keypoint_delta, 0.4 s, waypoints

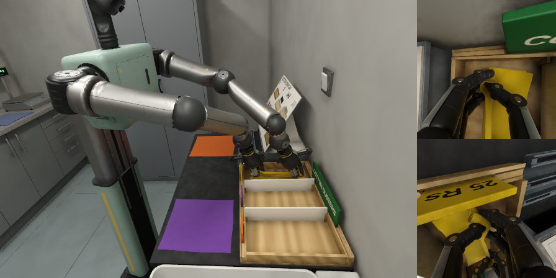R 155 643 887, 30 91 30, 15 -35 93, 0, tips 0 -7 143, 23 -4 144, 0 9 149, -23 -1 145. L 321 645 862, 42 87 27, -14 36 -92, 0, tips 0 6 145, 23 4 144, 0 -11 150, -23 2 144. Base. Camera 682, -5 45 89, 99 11 0

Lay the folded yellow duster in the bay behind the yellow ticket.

R498500502500499500500499500t500495500i500512502m500502497r500511501 L501500501500501497501498505t500504498i500488502m500501497r500487502 B500500500
